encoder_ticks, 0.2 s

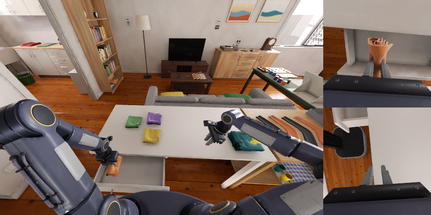R joints 62 47 77 105 -54 73 -59, 427 -256 1001, -1 24 -97, 100 1 0, 22. L joints 13 25 -15 129 -34 21 6, 314 324 887, 0 0 -100, 0 -100 0, 16. Torso joints 574. Base. Camera 56 4 1596, 75 4 -66, 5 -100 0
2757,2580,2921,3248,1432,2882,1381,22,2196,2336,1883,3512,1662,2292,2112,16,574,0,0,2048

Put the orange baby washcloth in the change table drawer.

2758,2580,2922,3248,1432,2881,1381,22,2194,2419,1842,3509,1630,2204,2139,8,574,0,0,2048
